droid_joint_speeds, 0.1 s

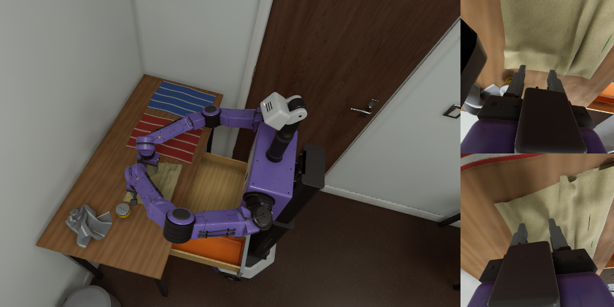R joints 79 3 98 54 43 109 -74, 590 9 151, -1 0 -100, -100 0 1, 46. L joints 112 29 52 85 -48 -75 -23, 574 170 169, 5 0 -100, -100 -1 -5, 47. Torso joints 726. Base. Camera 215 655 1365, 1 -58 -82, -97 -21 14

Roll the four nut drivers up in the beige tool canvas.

[0.00, 0.01, 0.00, 0.01, 0.00, 0.00, 0.00, 0.51, 0.00, 0.00, 0.00, 0.00, 0.00, 0.00, 0.00, 0.50, 0.000, 0.000, 0.000, 0.00]
